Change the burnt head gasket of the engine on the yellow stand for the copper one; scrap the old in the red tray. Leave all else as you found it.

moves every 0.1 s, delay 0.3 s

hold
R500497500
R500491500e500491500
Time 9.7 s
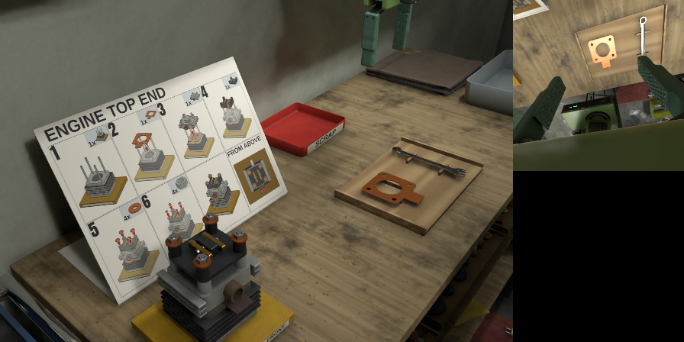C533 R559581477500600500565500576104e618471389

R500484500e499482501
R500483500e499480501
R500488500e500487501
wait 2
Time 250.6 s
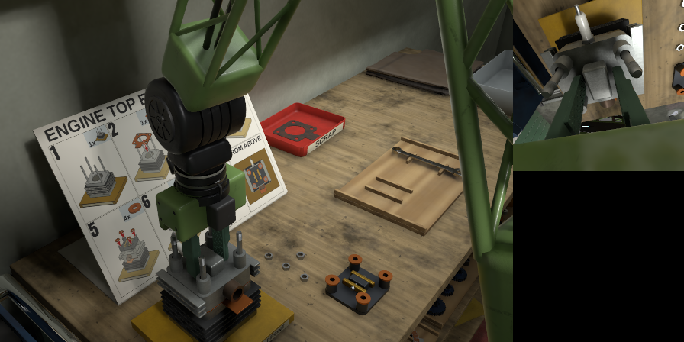C533 R483626383500600500569500572038e529472329

R500468500
R501469499500500500540
R505473498500500500540
R512478496500500500540
R525487493500500500539
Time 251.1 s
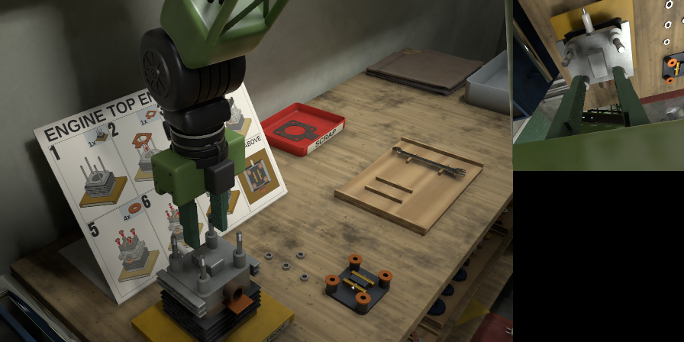C533 R484611383500600500569500572038e536468320

R537496491
R545505492
R547513496
R547519501
R545522506500499499500
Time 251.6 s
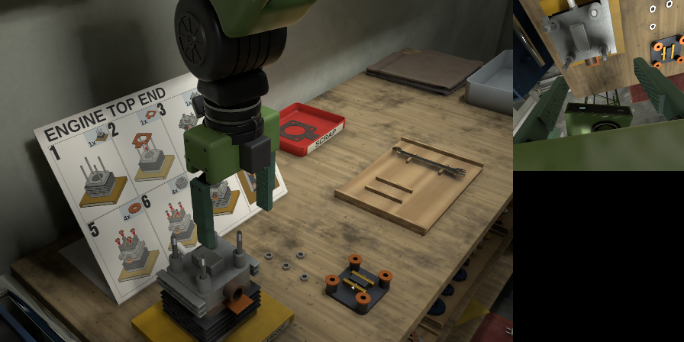C533 R497603380499600500569500572093e547464310

R543526511
R541528514
R538529519
R534530523
R530533527
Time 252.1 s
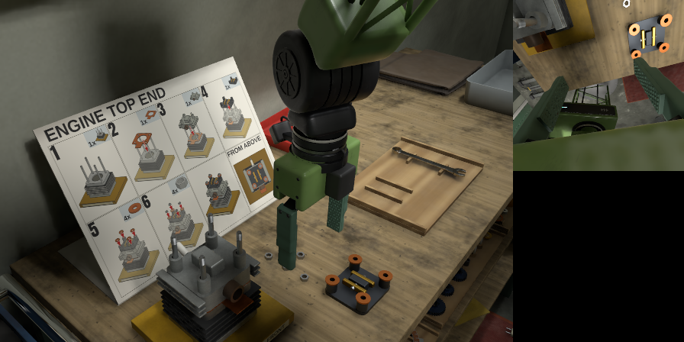C533 R521615383499600500568500573093e553464312

R527534528
R521532526
R515530523
R508524516500499500500
R504516509
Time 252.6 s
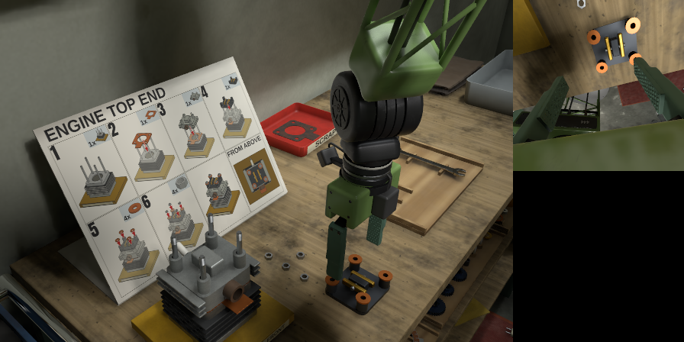C533 R538632396500600500568500573093e553469334

R501507503
R500503501
hold
hold
R500508500
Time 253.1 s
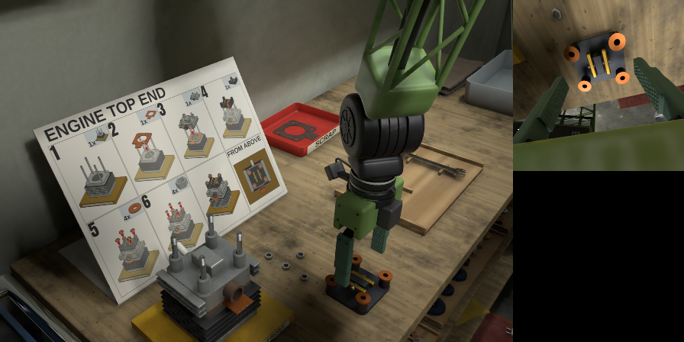C533 R541641402500600500568501574093e553475350

R501517499
R501523500
R501524500
R500521500
R500515500
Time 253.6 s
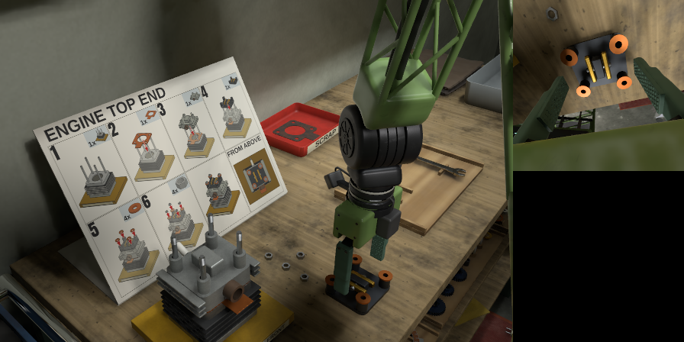C533 R541646402500600500568500574093e552477354

R500506500
R500502500
hold
R500500500500500500460
R500500500500500500460
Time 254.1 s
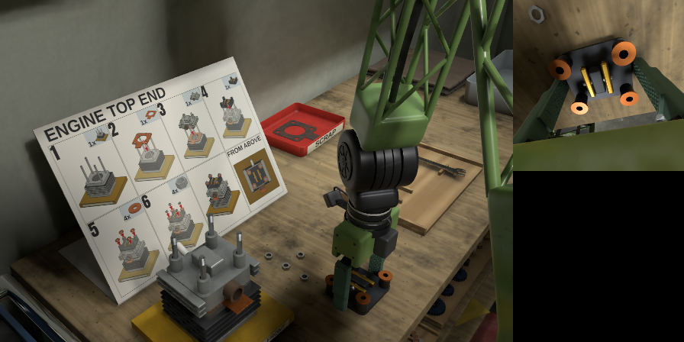C533 R542654402500600500568500574093e550482364

R500500500500500500460
R500500500500500500490
R500500500500500500490
R500500500500500500490
hold
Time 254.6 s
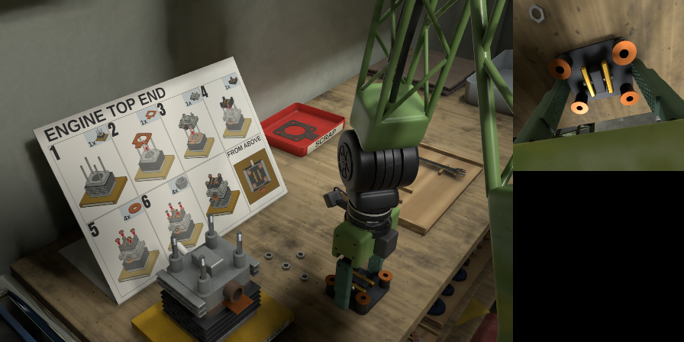C533 R542654402500600500568500574086e550482364

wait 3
R500495501
R500489500
R499481499
R499474500
R498471499
R497471499
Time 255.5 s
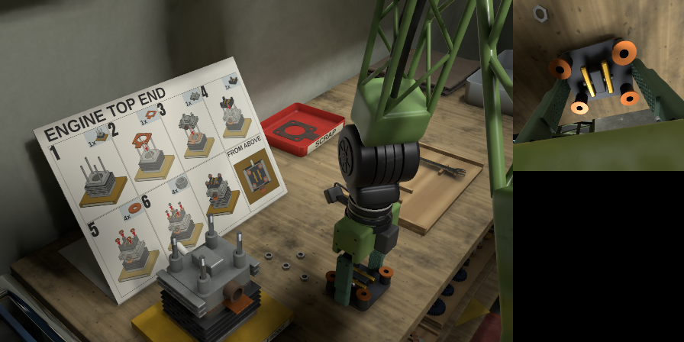C533 R542651402500600500568500574085e550481361

R495471499
R494471498500501500500
R492471498
R490471497
R487471496
